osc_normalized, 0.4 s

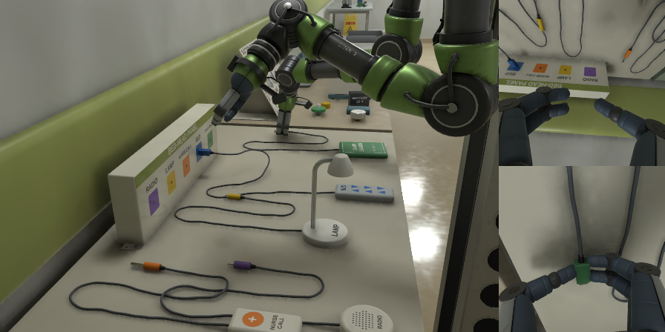R 434 -446 12, 12 6 -99, -8 100 5, 12, tips 0 -14 126, 12 15 130, -12 15 130. L 468 171 250, 59 -2 -81, 4 100 0, 32, tips 0 25 130, 12 -24 131, -12 -24 131. Base. Camera 205 1013 523, 21 -90 -39, -98 -22 -3

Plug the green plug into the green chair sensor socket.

[0.080, 0.225, 0.290, 0.011, -0.388, -0.017, 1.00, 0.000, 0.000, 0.000, 0.000, 0.000, 0.000, 0.000, 0.000, 0.000, 0.000, 0.000, 0.000, 0.000, 0.000, 0.000, 0.50, 0.000, 0.000, 0.000, 0.000, 0.000, 0.000, 0.000, 0.000, 0.000, 0.000, 0.000, 0.000]
